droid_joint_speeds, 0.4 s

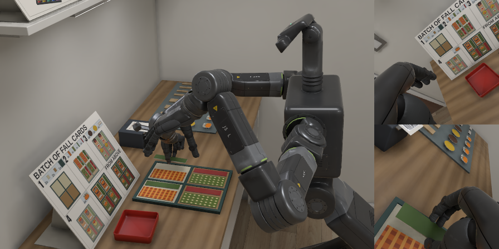R joints 97 -8 -103 58 83 -114 154, 514 4 867, 0 -1 -100, -1 -100 1, 23, tips 14 27 124, 23 65 125, 6 65 125, -10 43 56, -22 42 50. L joints 120 84 -63 110 94 -104 26, 361 423 1167, 0 0 -100, -100 0 0, 96, tips 15 12 123, 21 -106 124, 4 -106 125, -13 -107 122, -28 -104 102. Torso joints 234. Base. Camera 69 1291 1725, 25 -85 -47, -96 -26 -3

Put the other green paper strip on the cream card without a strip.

[-0.12, 0.11, 0.04, 0.14, -0.18, 0.03, -0.03, 0.91, 0.000, 0.000, 0.000, 0.000, 0.000, 0.000, 0.000, 0.000, 0.000, 0.000, 0.000, 0.000, 0.000, 0.000, 0.000, 0.00, 0.00, 0.00, 0.00, 0.00, 0.00, 0.00, 0.00, 0.000, 0.000, 0.000, 0.000, 0.000, 0.000, 0.000, 0.000, 0.000, 0.000, 0.000, 0.000, 0.000, 0.000, 0.000, 0.000, 0.000, 0.000, 0.000]
